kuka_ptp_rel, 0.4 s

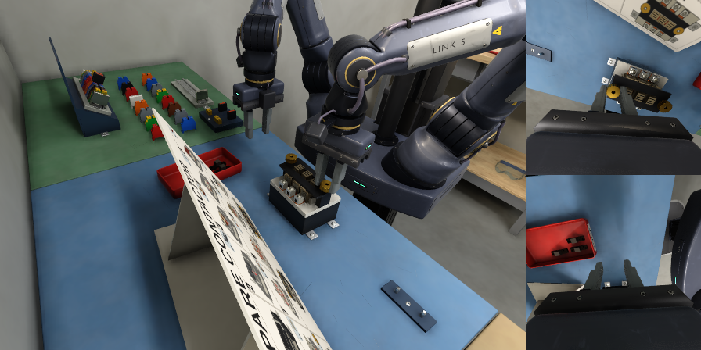R joints 0 17 22 111 -28 64 -44, 386 -144 106, 0 1 -100, -99 16 0, 38. L joints -2 26 28 100 -32 70 -132, 428 104 119, 0 0 -100, 9 -100 0, 23. Torso joints 463. Camera 834 342 479, -55 -56 -61, -74 67 5

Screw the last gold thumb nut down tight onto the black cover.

L: PTP_REL {A1 2.29, A2 0.44, A3 2.88, A4 0.08, A5 -1.18, A6 0.49, A7 -15.68}
L: GRIP(34.4)
